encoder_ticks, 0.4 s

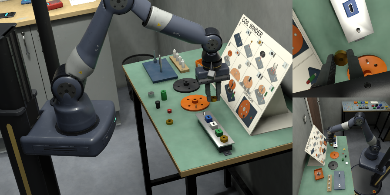R joints -11 41 76 0 63 -99, 555 94 79, 0 0 -100, -94 -34 0, 23. Torso joints 494. Base. Camera 694 -1389 968, -22 84 -50, 98 19 -10
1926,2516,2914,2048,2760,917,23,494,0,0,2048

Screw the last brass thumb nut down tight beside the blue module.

1955,2479,2972,2050,2739,490,0,494,0,0,2048
